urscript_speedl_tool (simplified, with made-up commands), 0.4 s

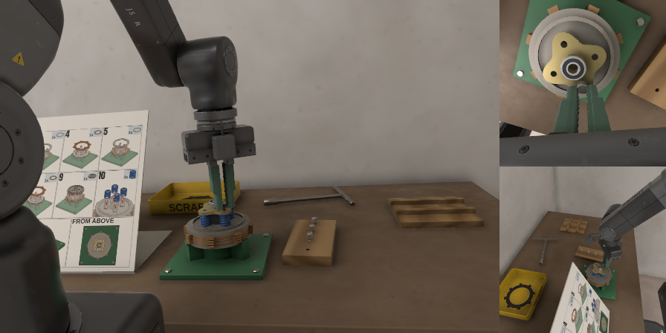R -59 195 652, 0 100 0, 95 0 32, 8. Base. Camera 1128, -2 21 98, 100 8 0

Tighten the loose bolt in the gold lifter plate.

speedl(in_tool([0.001, 0.000, 0.002, 0.00, 0.00, 0.04]), a=5)
rq_move(201)
set_base([0.000, 0.000, 0.000])
